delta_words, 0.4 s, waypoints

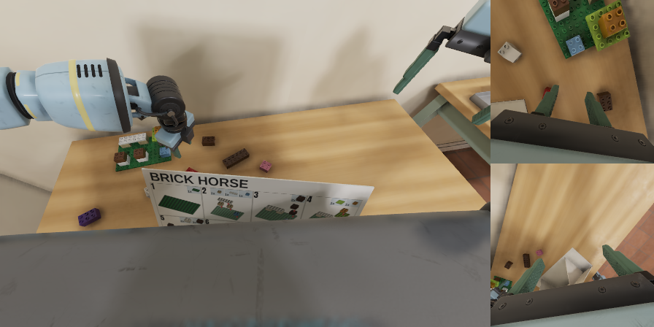R 324 198 235, 0 100 0, 80 0 -61, 110. L -204 466 326, -14 99 6, 40 0 92, 51. Base. Head -3 60. Camera 549, 0 87 50, 100 0 0

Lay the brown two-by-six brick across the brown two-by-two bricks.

R right 0 L right 80 tipnear 1 ccw 28 tipright 5 B500500500
